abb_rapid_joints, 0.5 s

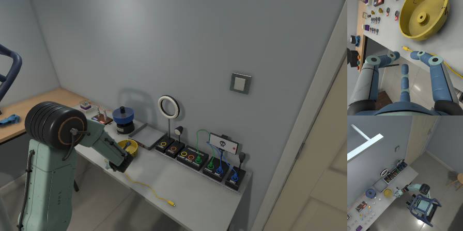R joints -9 7 137 98 41 30, 365 234 94, 29 73 -62, -20 -59 -78, 29, tips 0 -22 147, 19 11 147, -20 11 147. Torso joints 177. Base. Camera -34 -437 818, 68 49 -54, 58 -82 -1
MoveAbsJ [-9.2,7.3,136.7,98.1,41.3,30.5], vmax, fine, tool0;
g_MoveTo 28.6;
Set_thumb [0.0,-22.0,147.0];
Set_index [19.3,11.0,146.8];
Set_middle [-19.7,11.1,146.7];
Set_torso [176.8];
Set_base [0.0,0.0,0.0];

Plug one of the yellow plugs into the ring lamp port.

MoveAbsJ [-12.9,10.5,137.8,105.6,40.8,24.9], vmax, fine, tool0;
Set_index [18.9,11.2,146.9];
Set_middle [-19.2,11.0,146.8];
Set_base [0.0,0.1,0.0];
